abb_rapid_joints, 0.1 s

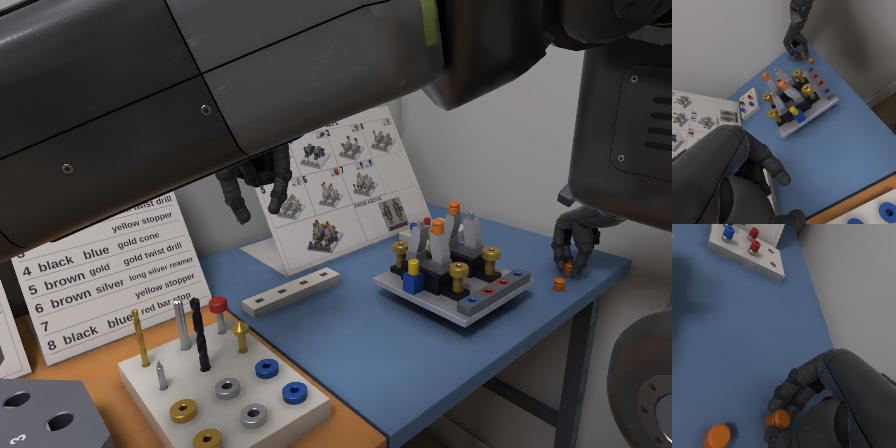R joints -7 42 -20 115 7 -67 55, 370 -308 22, 0 1 -100, 95 -31 0, 9, tips 16 33 124, 24 58 125, 5 57 125, -10 40 62, -21 40 56. L joints 32 67 -26 116 98 -76 -39, 360 263 251, 0 1 -100, -26 96 1, 14, tips 15 -26 124, 15 -67 126, 6 -43 74, -10 -40 66, -21 -39 59. Torso joints 397. Base. Camera -147 421 425, 84 -42 -36, -46 -89 -4
T_ROB_R: MoveAbsJ [-6.6,42.1,-20.1,115.2,6.6,-66.9,55.1], vmax, fine, tool0;
T_ROB_R: g_MoveTo 9.3;
T_ROB_R: Set_thumb [16.0,33.3,124.2];
T_ROB_R: Set_index [24.1,58.0,125.2];
T_ROB_R: Set_middle [5.4,57.1,125.4];
T_ROB_R: Set_ring [-9.5,40.1,62.2];
T_ROB_R: Set_little [-20.8,39.6,56.0];
T_ROB_L: MoveAbsJ [31.6,66.8,-25.7,116.3,98.1,-76.5,-38.8], vmax, fine, tool0;
T_ROB_L: g_MoveTo 13.7;
T_ROB_L: Set_thumb [14.8,-26.4,124.3];
T_ROB_L: Set_index [15.1,-67.2,125.9];
T_ROB_L: Set_middle [6.5,-43.0,73.6];
T_ROB_L: Set_ring [-9.9,-40.1,66.0];
T_ROB_L: Set_little [-21.2,-39.2,59.2];
Set_torso [397.3];
Set_base [0.0,0.0,0.0];

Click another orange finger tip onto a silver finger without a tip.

T_ROB_R: MoveAbsJ [-4.7,43.9,-19.7,119.7,10.0,-71.0,53.0], vmax, fine, tool0;
T_ROB_R: g_MoveTo 0.0;
T_ROB_R: Set_thumb [16.2,48.3,119.2];
T_ROB_R: Set_index [22.5,50.6,122.5];
T_ROB_R: Set_middle [5.3,49.6,122.2];
T_ROB_R: Set_ring [-9.5,40.1,59.5];
T_ROB_R: Set_little [-20.6,40.6,54.5];
T_ROB_L: Set_thumb [14.9,-25.7,124.3];
T_ROB_L: Set_index [14.4,-66.2,125.6];
T_ROB_L: Set_middle [6.4,-43.2,73.6];
T_ROB_L: Set_ring [-10.0,-40.0,66.0];
T_ROB_L: Set_little [-20.5,-38.5,58.5];
Set_base [0.0,-0.1,0.0];
